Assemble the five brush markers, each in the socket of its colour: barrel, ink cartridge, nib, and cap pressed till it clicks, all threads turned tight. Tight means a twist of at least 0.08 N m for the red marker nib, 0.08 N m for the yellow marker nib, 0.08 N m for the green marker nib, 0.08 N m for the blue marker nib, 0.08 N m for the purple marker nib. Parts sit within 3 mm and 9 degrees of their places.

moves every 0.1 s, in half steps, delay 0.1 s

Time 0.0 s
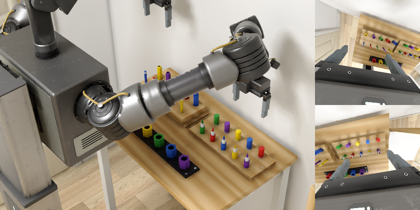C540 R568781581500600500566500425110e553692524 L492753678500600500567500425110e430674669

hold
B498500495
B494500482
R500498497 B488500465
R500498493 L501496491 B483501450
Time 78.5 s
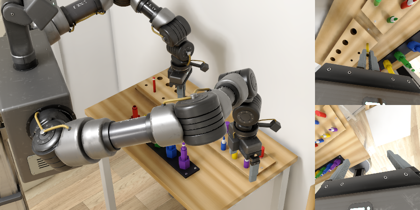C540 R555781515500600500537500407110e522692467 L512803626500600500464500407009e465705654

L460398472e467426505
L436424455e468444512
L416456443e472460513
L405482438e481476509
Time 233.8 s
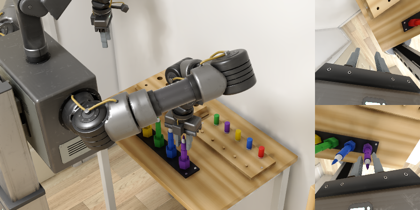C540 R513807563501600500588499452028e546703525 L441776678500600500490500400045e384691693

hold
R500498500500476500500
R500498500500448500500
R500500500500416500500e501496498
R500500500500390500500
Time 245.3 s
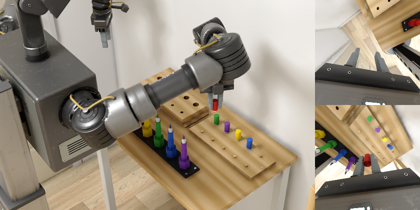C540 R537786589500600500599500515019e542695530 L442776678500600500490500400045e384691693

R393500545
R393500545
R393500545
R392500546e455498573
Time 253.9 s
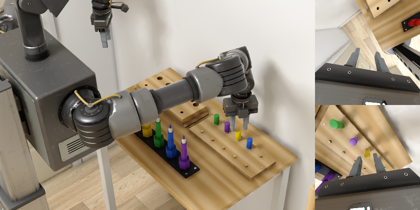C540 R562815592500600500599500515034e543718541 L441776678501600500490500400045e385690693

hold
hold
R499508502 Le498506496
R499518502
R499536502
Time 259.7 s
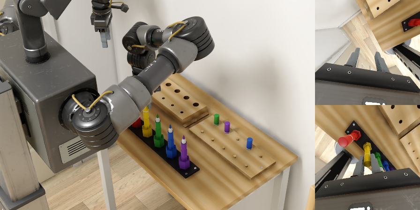C540 R481798605500600500599500515019e522704567 L441776678501600500490500400045e384691693

R500528500
R501528498
R501530498
hold
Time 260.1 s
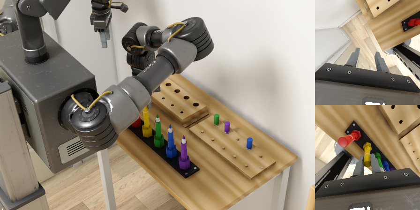C540 R480799605501600501599499515019e522705568 L441776677501600500490500400045e384691693

R501528498
R501522498
R501516498
R501500498e497492501
R501486498
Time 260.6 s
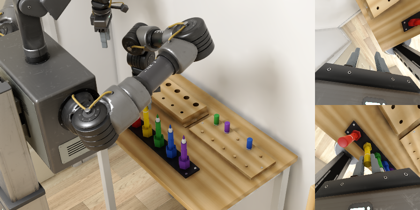C540 R480799605500600501599499515019e522705567 L441776678501600500490500400045e384691693

R501478498
R499478497
hold
hold
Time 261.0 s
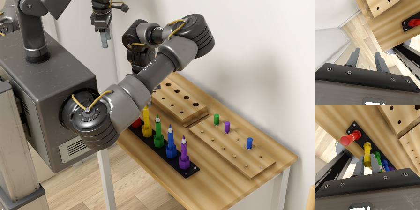C540 R480796605500600501599500515019e522702567 L441776678501600500491500400045e384691693

hold
R501506498
R501514498
R501518498
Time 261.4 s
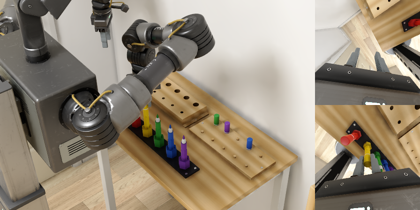C540 R481796605500600501599500515019e522702567 L441776678500600500490500400045e384691693

R500516500498500499515
hold
hold
R498500499
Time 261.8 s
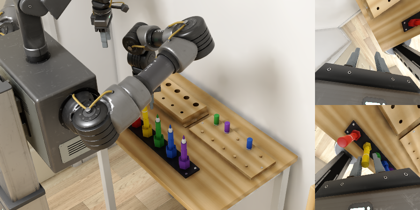C540 R481799605501600500599499515033e522704568 L441776678500600500490500400045e384691693

R498498499
R498488499
R500474500
R500452500
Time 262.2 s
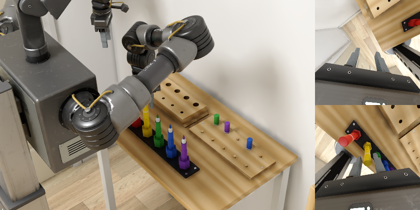C540 R480797605500600500599500515034e521703568 L441776678500600500490500400045e384691693

R503440499
R518452502
R537476504
R568494511e523492470
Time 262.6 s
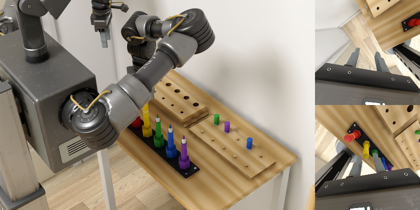C540 R483788605501600500599499515034e522696564 L441776678501600500490500400045e384691693

R596500516e529496464
R611500518e529498464
R614500516
R614504516
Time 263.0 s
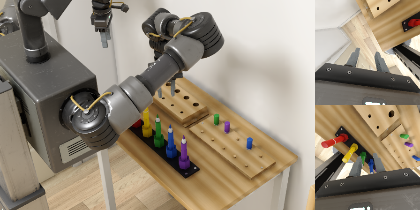C540 R502787608500600500599500515034e527695558 L441776678500600500490500400045e384691693

R613512518
R606536518
R600558517
R589574515
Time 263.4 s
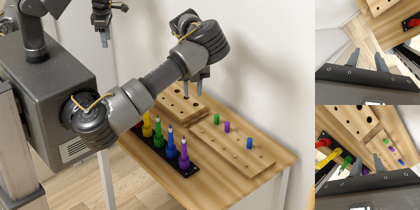C540 R525792612500600500599500515034e531699554 L441776678501600500490500400045e384691693

R583582513e502558520
R573588512e497564524
R558584509e496566521
R534562506e495548516
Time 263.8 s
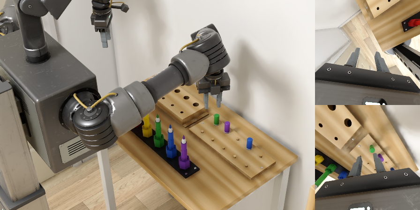C540 R542809614500600499599500515034e532711558 L441776678501600500490500400045e384691693

R512532503
R499510502
hold
hold
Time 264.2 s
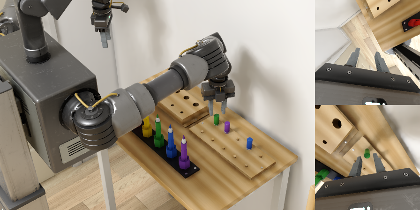C540 R545815615500600500599500515034e531718560 L441776678500600500490500400045e384691693

hold
hold
R500500500
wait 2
R500508500
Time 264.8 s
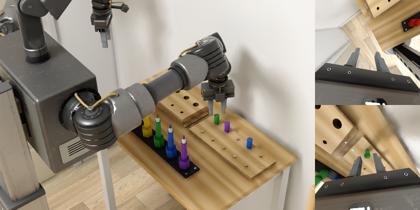C540 R545815615500600500599500515034e531718560 L441776678500600500490500400045e384691693

R500518500
R500536500
R500548500
R500542500
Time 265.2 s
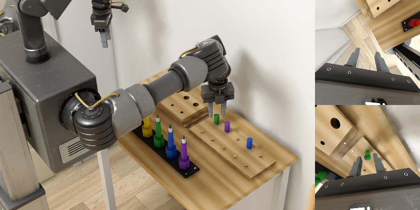C540 R544819615500600500599500515034e531721561 L441776678501600500490500400045e384691693

R500528500
R500512500
hold
hold
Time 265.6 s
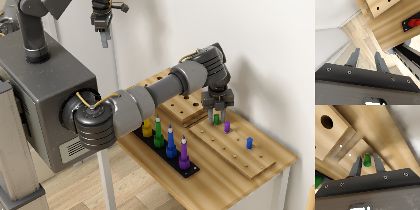C540 R544825615500600500599500515034e530726562 L441776678500600500490500400045e384691693

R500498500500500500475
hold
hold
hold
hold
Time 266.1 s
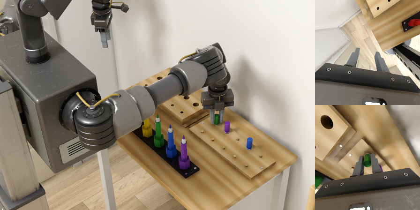C540 R544825615500600500599500515019e530726562 L441776678500600500490500400045e384691693

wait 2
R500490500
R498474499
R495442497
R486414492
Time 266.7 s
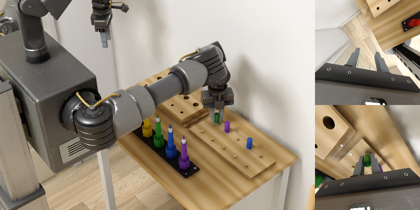C540 R544823615501600500599500515019e531724561 L441776678500600500490500400045e384691693

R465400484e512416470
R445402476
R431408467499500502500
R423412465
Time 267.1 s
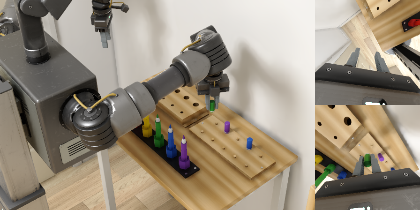C540 R538805612501600500599499515020e533709555 L441776678500600500490500400045e384691693

R418424462
R412434460
R403458455e497462482
R395478453e495474492
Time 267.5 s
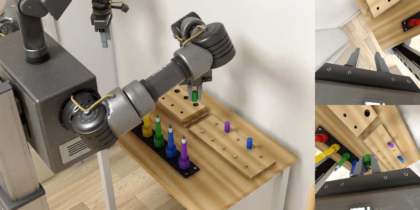C540 R522788604501600500599499515019e534697548 L441776678500600500490500400045e384691693

R392494450e493486503
R395500453e490494513
R412506460e489498519
R433510471
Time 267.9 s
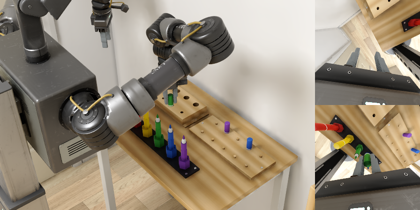C540 R501785595501600500599499515019e533693548 L441776678500600500490500400045e384691693

R461516483
R484518492
R498512499
hold
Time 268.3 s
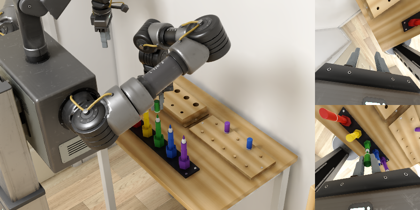C540 R491788591500600500599500515019e531694551 L441776678501600500490500400045e384691693

hold
hold
hold
hold
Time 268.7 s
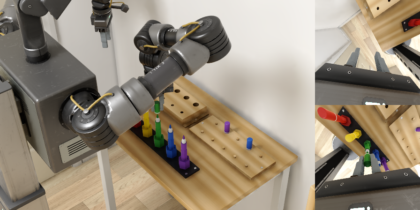C540 R491789591500600500599500515019e531695551 L441776678501600500490500400045e384691693

hold
R500504500
R498508499
R498520499
R500532500
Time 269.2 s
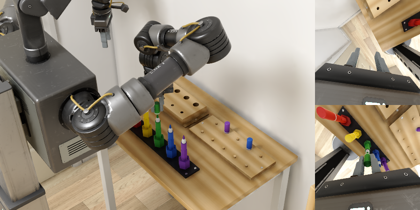C540 R491790591500600500599500515019e532696552 L441776678501600500490500400045e384691693

R500538500
R500536500
R500528500
R500520500
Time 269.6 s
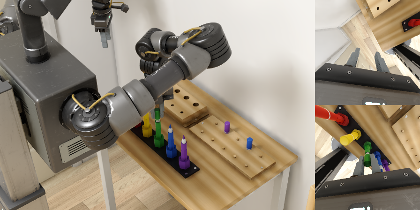C540 R491797591500600500599500515019e532701554 L441776678500600500490500400045e384691693

R500516500
R500518500
R501524498
R501528498
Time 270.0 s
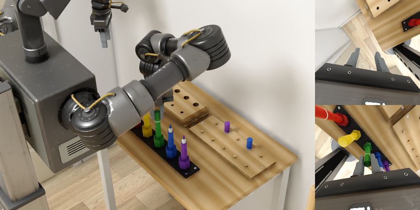C540 R491799591500600500599500515019e532703555 L441776677501600500490500400045e384691693

R501528498
R501530498
hold
hold
R501524498
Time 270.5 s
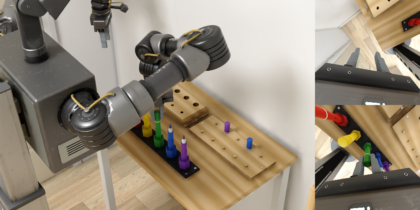C540 R491799591501600501599499515019e532704555 L441776677501600500490500400045e384691693

R499516497
R499502497
R501486498e498482496
R501480498
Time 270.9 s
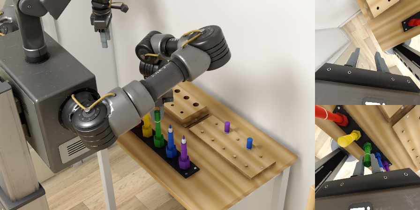C540 R491799591500600500599499515019e533704554 L441777678501600500490500400045e384691693

R498480499
R498490499
hold
hold
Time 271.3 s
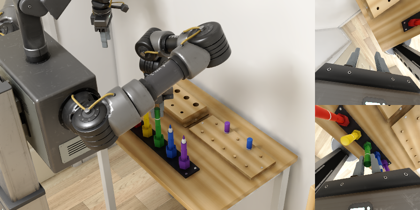C540 R491796591500600500599500515019e532700554 L441776678501600500491500400045e384691693

R501506498
R499512497
R499516497
R498516499500500500515
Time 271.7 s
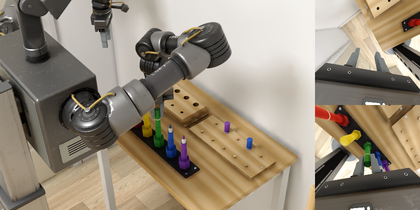C540 R491797591500600500599500515019e532701554 L441776678500600500490500400045e384691693

R500510500
hold
hold
hold
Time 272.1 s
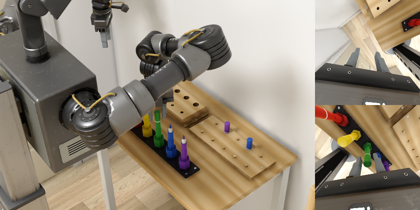C540 R491799591500600500599500515034e532703554 L441776678500600500490500400045e384691693

R500488500
R500474500
R500452500
R502440497
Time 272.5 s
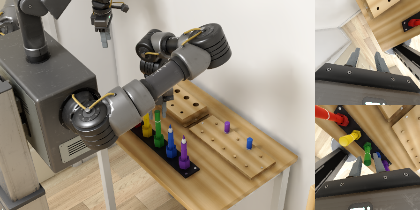C540 R491797591500600500599500515034e532701554 L441776678500600500490500400045e384691693

R516452496
R536478494
R570496493e523494455
R597500491
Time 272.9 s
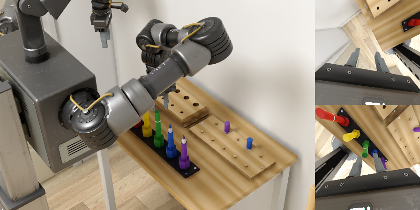C540 R495788590500600500599500515034e533695549 L441776678501600500490500400045e384691693

R613500487
R614500485
R614500485
R615500488
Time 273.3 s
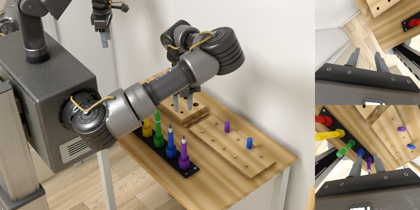C540 R516788588499600500599500515034e540695536 L441776678500600500490500400045e384691693

R615502488e513502463
R615506488
R611524488
R606546487
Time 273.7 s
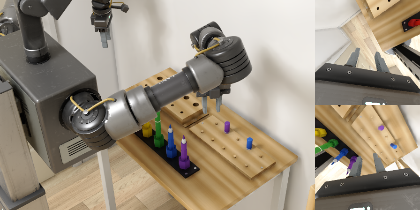C540 R540788586499600500599501515034e543697528 L441776678501600500490500400045e384691693

R598568489
R587578492
R577588493
R568590492
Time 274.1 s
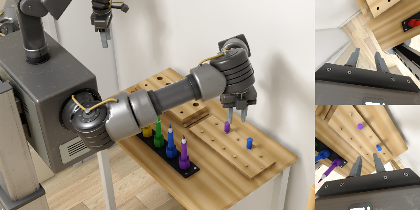C540 R560800583499600500599501515034e546706528 L441776678501600500490500400045e384691693

R544572497
R522546499
R503522502
hold
